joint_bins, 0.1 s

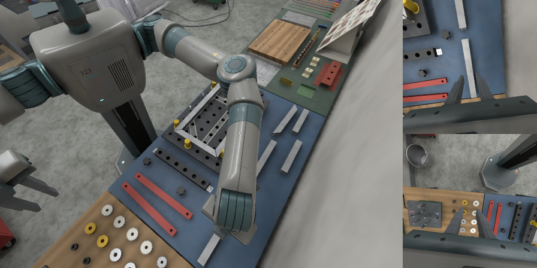R joints 107 63 -77 128 -66 106 -124, 425 -316 256, 0 1 -100, -24 97 1, 38. L joints 99 8 -104 58 104 -84 -25, 747 36 106, 0 0 -100, 96 29 0, 36. Torso joints 672. Base. Camera 771 -50 755, -44 30 -85, 60 80 -2

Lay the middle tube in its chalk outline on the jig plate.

128 128 128 128 128 128 128 75 126 128 128 127 127 130 128 71 128 128 128 128
